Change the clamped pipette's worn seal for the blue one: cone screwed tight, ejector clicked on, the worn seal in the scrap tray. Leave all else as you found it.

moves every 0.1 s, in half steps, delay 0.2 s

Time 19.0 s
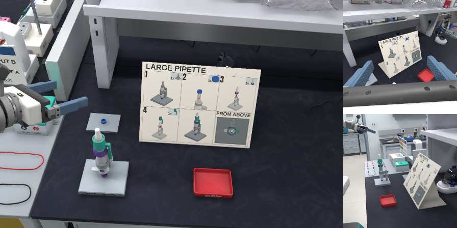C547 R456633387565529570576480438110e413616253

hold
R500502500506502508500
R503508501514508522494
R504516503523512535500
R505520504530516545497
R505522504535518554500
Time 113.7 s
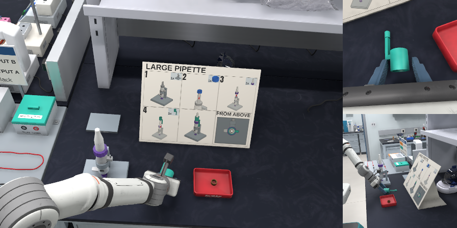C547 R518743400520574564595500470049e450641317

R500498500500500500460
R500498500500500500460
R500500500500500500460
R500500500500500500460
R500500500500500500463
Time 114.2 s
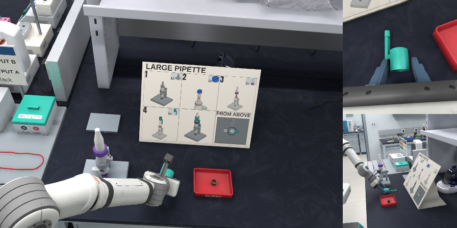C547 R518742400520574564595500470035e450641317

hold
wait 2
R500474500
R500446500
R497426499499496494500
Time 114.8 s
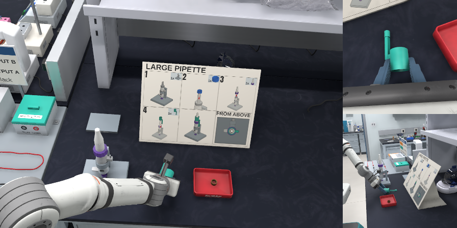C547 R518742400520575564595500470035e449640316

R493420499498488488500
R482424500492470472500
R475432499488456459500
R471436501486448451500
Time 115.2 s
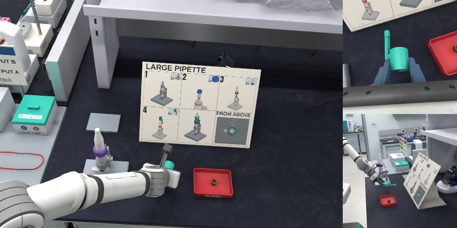C547 R516724400521574564597489481035e441636310

R470436499485446449500
R469438500484446447500
R469438500482446448500
R470438499482446448500
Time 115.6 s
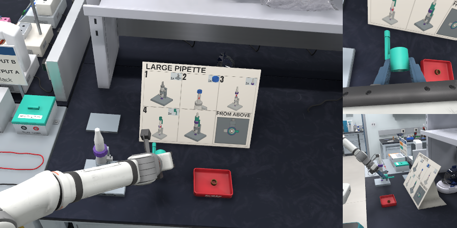C547 R511712400523573564589457516035e432633304

R470436499482446448500
R470438499482446448500
R469438500482446448500
R470438502482448448500
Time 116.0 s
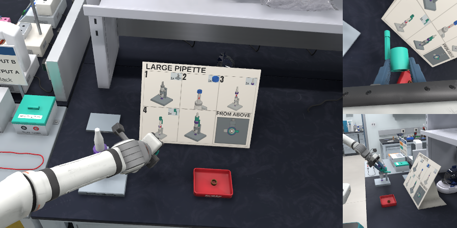C547 R504699400526572565552433553035e425631298

R469436500482448448500
R469438500481448449500
R470438499480448447500
R470438502480448447500
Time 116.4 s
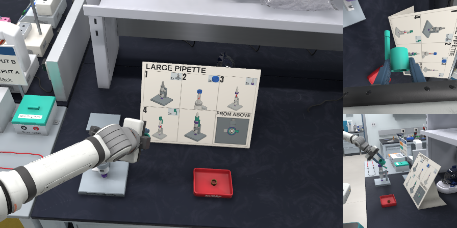C547 R497685400528570565499432573035e419630292

R469440500480448447500
R460444501480450447500
R448454500479452450500
R427470502482456456500
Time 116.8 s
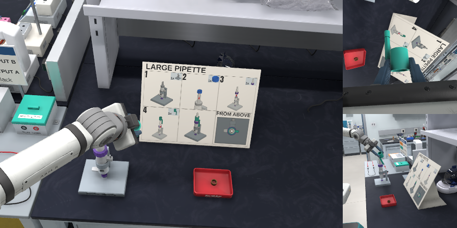C547 R490672400531569566446455572035e415630287

R411488501483460459500
R415500501486466464500
R430510500488474472500
R458522501492484484500
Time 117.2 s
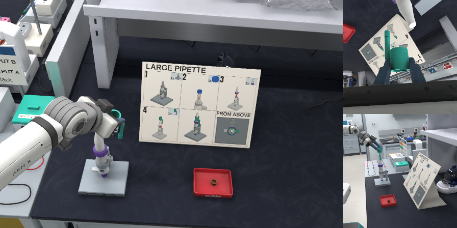C547 R472667400533567567415491551035e410630279

R480528501
R496518502499498498500
R500506500
hold
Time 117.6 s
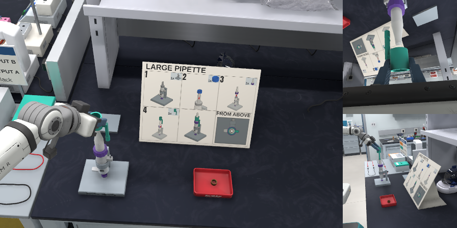C547 R466671401533567566411500545035e410631276

hold
R503510501
R504520503
R501530502
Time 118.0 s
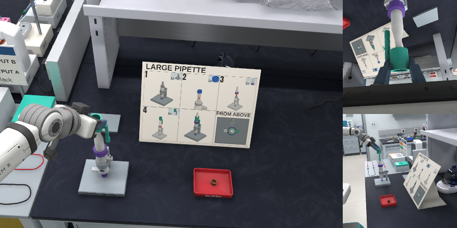C547 R466672401533567566411500545035e410631276

R500536500
R500538500
R500540500
R500538500
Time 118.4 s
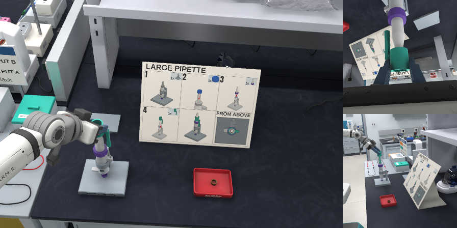C547 R466680401534567566411500545035e410631277

R500536500
R500532500
R499526498
R500520500
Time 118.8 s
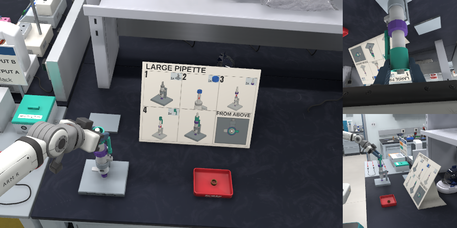C547 R466688401533567566411500545035e411630278

R500518500
R500518500
R502516499
R502510499
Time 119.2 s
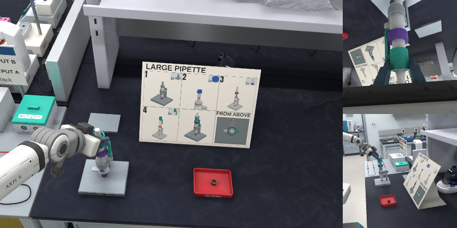C547 R466692401533567566411500545035e411630279

hold
hold
R500508500
R500516500
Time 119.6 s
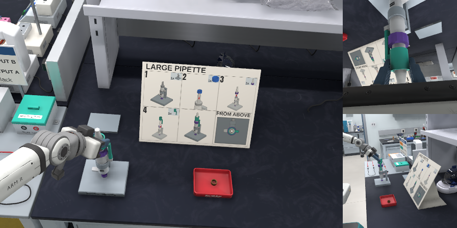C547 R466693401533567567411500545035e411630279

R500522500
R503528501
R503534501
R503536501
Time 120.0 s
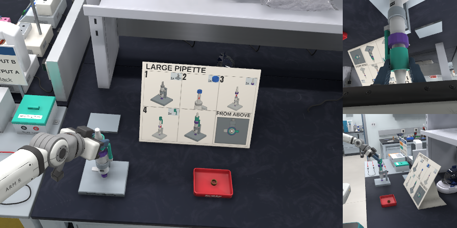C547 R466693401534565568411500545035e411630279

R503538501
hold
hold
R503526501
R503516501495500503520
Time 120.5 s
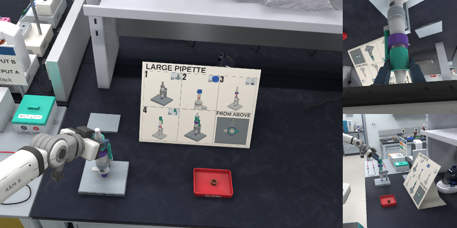C547 R466693401535565568411500545035e411630279

R503514501
hold
hold
hold
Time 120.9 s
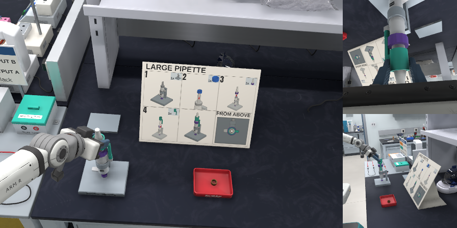C547 R466694401534565567411500545046e411630279

hold
R500498500498500501504
R497482495
R493458486501500502507
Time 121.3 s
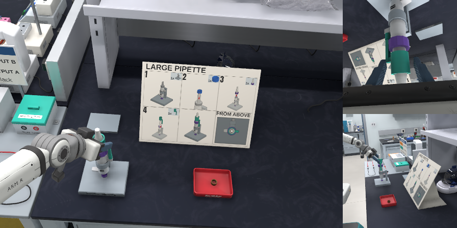C547 R466694400534567566411501545059e411630279

R488438477
R486430473500500500506
R485424472
R484422470500500500505
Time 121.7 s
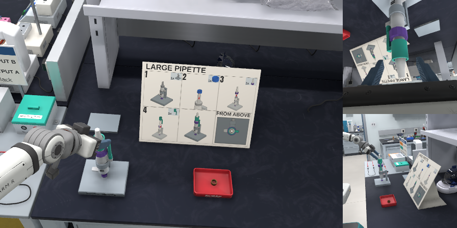C547 R464683396534567567411500545071e409631272

R486428473
R488438477500500500503
R491450482
R494462485
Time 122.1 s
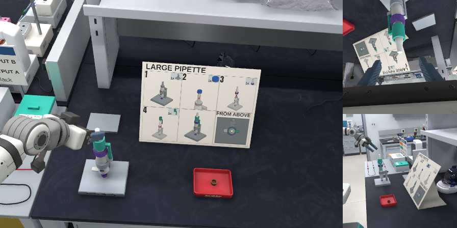C547 R461666390534567567411500545079e406633265

R496480493
R499494498
hold
hold
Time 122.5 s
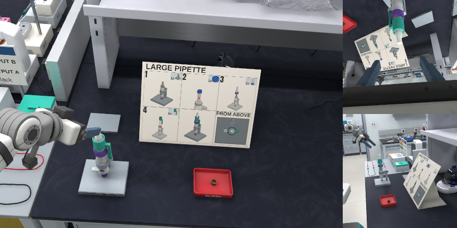C547 R460662388534567567411500545079e405633264

hold
hold
hold
hold
